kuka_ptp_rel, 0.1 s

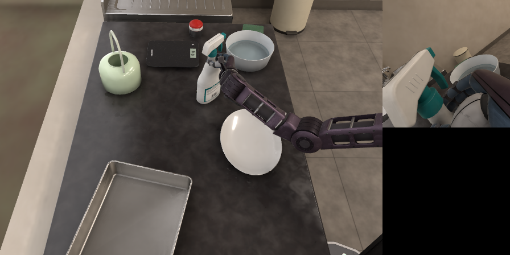R joints 47 17 25 63 116 64 -45, 572 -579 190, 68 -65 -34, -71 -70 -5, 24, tips 12 21 104, 18 56 105, 3 59 106, -11 63 102, -24 73 92. Torso joints 727. Camera 672 377 996, -2 -63 -78, -100 1 2

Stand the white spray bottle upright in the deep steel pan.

PTP_REL {A1 0.47, A2 -0.12, A3 0.08, A4 1.22, A5 0.31, A6 0.62, A7 -1.57}
GRIP(8.9)
SET_little({little_x 0.1, little_y -1.1, little_z 0.0})
